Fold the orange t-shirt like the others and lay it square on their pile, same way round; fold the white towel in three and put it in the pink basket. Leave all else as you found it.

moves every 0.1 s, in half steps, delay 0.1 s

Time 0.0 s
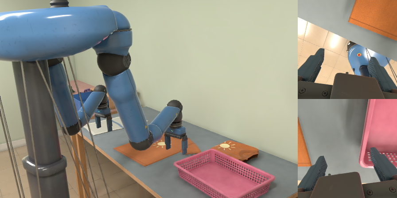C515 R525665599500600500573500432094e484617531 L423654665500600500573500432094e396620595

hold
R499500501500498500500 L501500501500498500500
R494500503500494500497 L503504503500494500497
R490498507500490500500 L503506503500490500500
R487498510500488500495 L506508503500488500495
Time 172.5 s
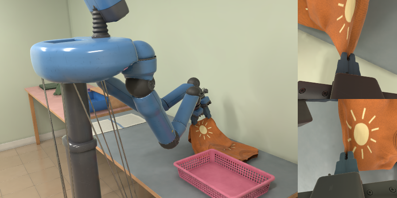C515 R553650663507588546565531431004e510636578 L578650684538593499438526574004e487621654

B497558499
B498558499
L500498500 B498557499
B497555499
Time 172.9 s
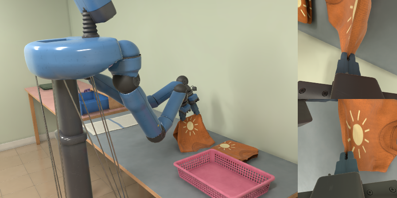C515 R539649684507589546565531431004e496636598 L564650705538593499439526575004e472621675

B497550499
B498544499
B498536499
B498528500
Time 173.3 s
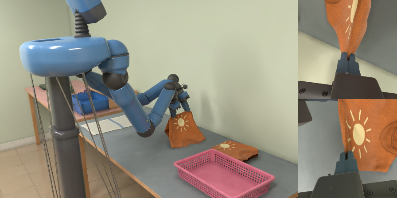C515 R528650699508589546565530430004e486636611 L553650720538593499439526575004e463621688

B499520500
B500511500
hold
hold
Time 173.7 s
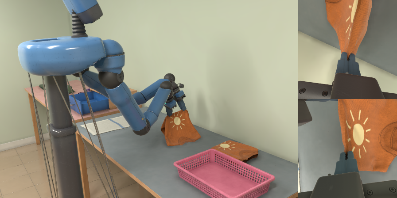C515 R524650705508589546565530430004e481636619 L549650726538593499439526575004e458621696

hold
hold
hold
hold
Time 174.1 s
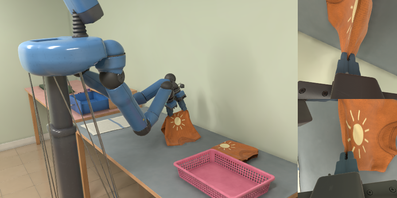C515 R525650704507588546565531430004e481636619 L550650725538593499439526575004e458621696

B500500500
hold
hold
hold
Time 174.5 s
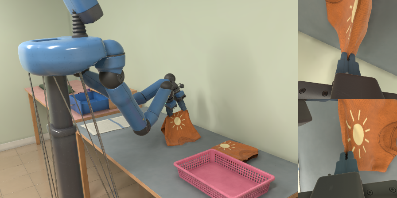C515 R524650704507589546565531430004e481636619 L550650725538593499439526575004e458621696

hold
hold
R495500497 L495500497
R491502495 L490502494
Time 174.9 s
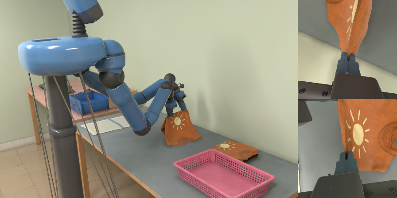C515 R524650704508589546565531430004e481636619 L550650725538593499439526575004e458621696

R486504492502500501500 L486504492
R482504491 L482506491499498502500
R477508488502498501500 L477508488
R472512488502498501500 L472512488499500502500
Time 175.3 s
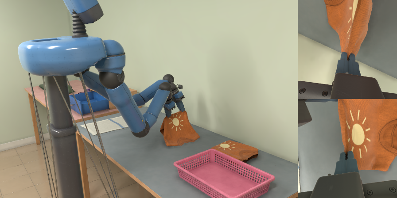C515 R520651702507588547565532431004e478638616 L545651723537593499438526574004e455624694

R469516489503500502500 L469514489498500503500
R467518489503500502500 L467518489498498503500
R466520491503498502500 L467520492
R466520494 L468522495498498503500
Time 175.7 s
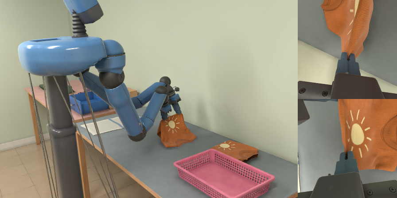C515 R514654700506587549565534432004e475641612 L539655721535594498437525574004e451628693

R467524497501498503500 L467524497499498506500
R469526500 L468526499499498506500
R469528500501500505500 L468528502498496508500
R468530502 L468530502498496508500
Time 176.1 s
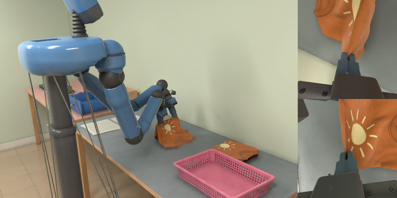C515 R507661700503587550565536433004e470644607 L531661720531595497434523572004e445633691

R467534504500498504500 L469532505498498508500
R468534507 L469534509498498508500
R468534511501500503500 L468534511498496508500
R471532513501500503500 L469534512499496506500
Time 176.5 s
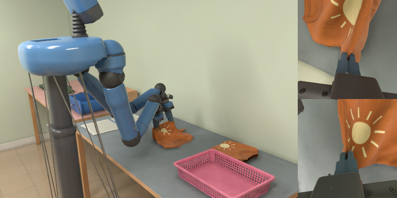C515 R500668701501587550564537433004e467645605 L525667722526596496432521570004e442635691

R472532516500498504500 L473534514497498505500
R472532516 L474532517498498503500
R471532518501500503500 L473532519498496503500
R471530518501500503500 L470532519
